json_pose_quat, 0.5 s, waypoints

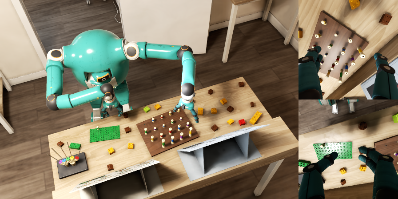R 397 69 896, -1 0 -100, 1 100 0, 52, tips 0 -35 145, 12 34 147, -12 34 146. L 483 497 909, 1 0 -100, 70 71 0, 126, tips 0 75 145, 12 -74 147, -12 -74 147. Base. Camera 1450 251 2362, -61 2 -79, 12 99 -6
{"right": {"position": [0.397, 0.069, 0.896], "rotation": [0.004, -0.005, -1.000, 0.002], "gripper": 0.052, "thumb": [0.000, -0.035, 0.145], "index": [0.012, 0.034, 0.147], "middle": [-0.012, 0.034, 0.146]}, "left": {"position": [0.483, 0.497, 0.909], "rotation": [0.003, 0.378, 0.926, 0.001], "gripper": 0.126, "thumb": [0.000, 0.075, 0.145], "index": [0.012, -0.074, 0.147], "middle": [-0.012, -0.074, 0.147]}, "base": [0.000, 0.000, 0.000]}

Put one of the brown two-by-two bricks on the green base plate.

{"right": {"position": [0.398, 0.070, 0.896], "rotation": [0.004, -0.005, -1.000, 0.003]}, "left": {"position": [0.483, 0.498, 0.908], "rotation": [0.003, 0.378, 0.926, 0.000]}, "base": [0.003, 0.069, 0.107]}
